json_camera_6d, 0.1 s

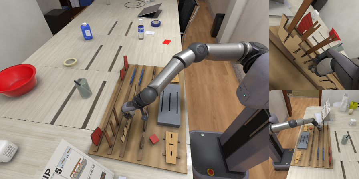R -30 142 746, 5 69 73, -98 -12 17, 0, tips 12 32 104, 18 44 106, 4 44 105, -9 34 52. Base. Camera 711, -5 -69 -73
{"arm": {"position": [-0.030, 0.142, 0.746], "rotation": [-0.207, 0.719, -0.664, -0.977, -0.120, 0.174], "gripper": 0.000, "thumb": [0.012, 0.032, 0.104], "index": [0.018, 0.044, 0.106], "middle": [0.004, 0.044, 0.105], "ring": [-0.009, 0.034, 0.052]}, "base": [0.000, 0.000, 0.000]}

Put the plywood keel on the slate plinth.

{"arm": {"position": [-0.029, 0.120, 0.724], "rotation": [-0.207, 0.719, -0.664, -0.977, -0.121, 0.175], "gripper": 0.001, "thumb": [0.018, 0.064, 0.086], "index": [0.016, 0.026, 0.097], "middle": [0.004, 0.029, 0.096], "ring": [-0.009, 0.034, 0.051]}, "base": [0.000, 0.000, 0.000]}
